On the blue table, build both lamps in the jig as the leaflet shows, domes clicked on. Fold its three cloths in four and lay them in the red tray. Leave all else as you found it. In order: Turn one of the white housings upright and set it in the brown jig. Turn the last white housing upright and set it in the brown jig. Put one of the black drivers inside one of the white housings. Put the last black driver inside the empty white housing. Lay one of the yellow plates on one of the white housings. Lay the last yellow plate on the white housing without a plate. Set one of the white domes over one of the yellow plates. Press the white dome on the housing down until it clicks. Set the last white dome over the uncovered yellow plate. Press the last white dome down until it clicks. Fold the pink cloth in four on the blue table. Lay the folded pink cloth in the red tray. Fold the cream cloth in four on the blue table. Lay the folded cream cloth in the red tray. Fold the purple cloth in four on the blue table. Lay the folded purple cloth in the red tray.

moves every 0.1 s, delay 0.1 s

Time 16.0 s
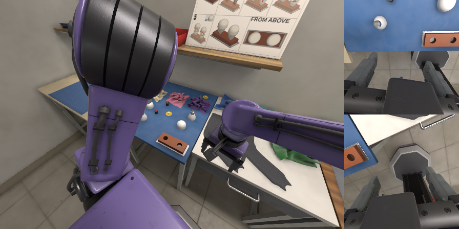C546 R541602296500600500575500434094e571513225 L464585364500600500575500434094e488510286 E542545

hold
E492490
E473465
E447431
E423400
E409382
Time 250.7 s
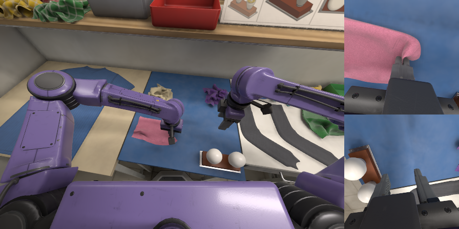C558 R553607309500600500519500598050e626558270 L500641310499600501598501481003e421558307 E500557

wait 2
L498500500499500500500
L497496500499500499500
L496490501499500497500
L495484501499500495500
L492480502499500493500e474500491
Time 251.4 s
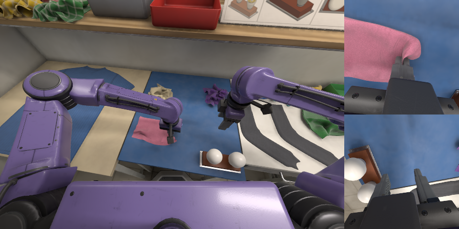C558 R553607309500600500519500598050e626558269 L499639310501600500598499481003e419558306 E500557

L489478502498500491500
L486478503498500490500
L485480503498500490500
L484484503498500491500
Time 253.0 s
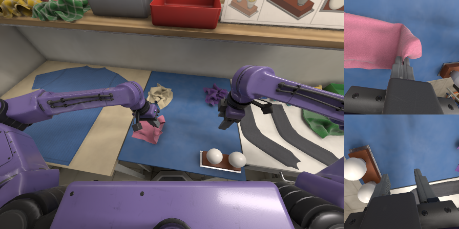C558 R553606309500600500519500598050e626557270 L483623313534594493592466482003e386563287 E500557

L498501500500500499500
L497501500499500497500
L494502501499500495500
L492503502499500494500
L490504502499500492500
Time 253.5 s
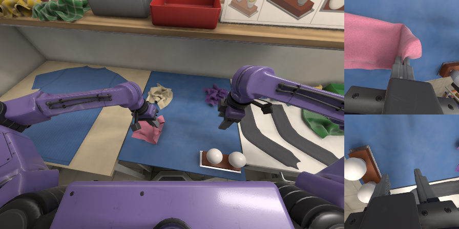C558 R553606309500600500519500598050e626557270 L481624314537593493591462483003e383565284 E500557

L489505502498500491500
L488504502498500490500
L488505503498500490500
L487504503498500491500
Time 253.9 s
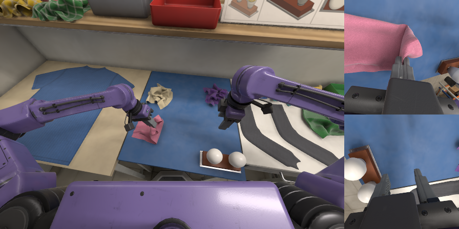C558 R553606309500600500519500598050e626557270 L478625314547588491586452483003e378569278 E500557

L488505503498500491500
L488505502498500491500
L489506502498500490500
L489507502498500490500
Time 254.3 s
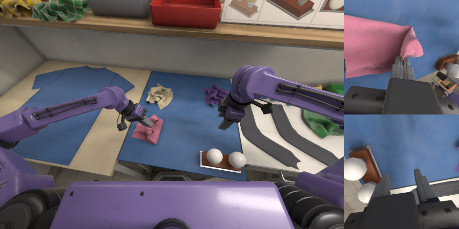C558 R553606309500600500519500598050e626557270 L473627315557582489580442484003e375572271 E500557

L489508502498500490500
L490509502498500490500
L491510502498500490500
L491511502498500490500
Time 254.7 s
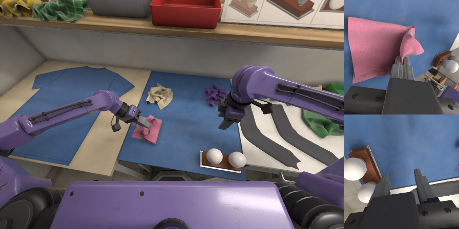C558 R553606309500600500519500598050e626557270 L470630316566574487572433486003e372574267 E500557

L491511502498500491500
L491510502498500492500
L493508502498499492500
L494507502499500494500
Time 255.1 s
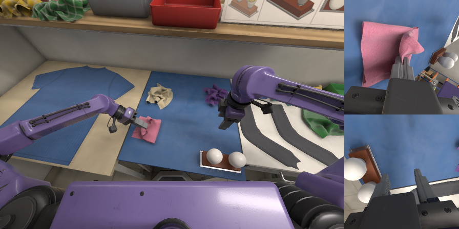C558 R553606309500600500519500598050e626557270 L467633317573567486565425487003e372576265 E500557

L496505501499500495500
hold
hold
hold
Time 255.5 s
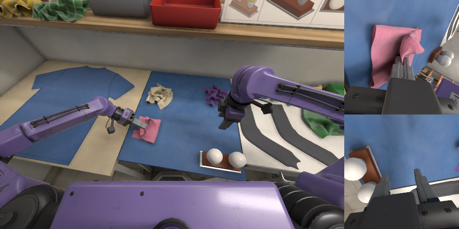C558 R553606309500600500519500598050e626557270 L465635317577561485560421488003e371577264 E500557

L502498499
L504495499500500500513
L506493499
L506492499500500500525
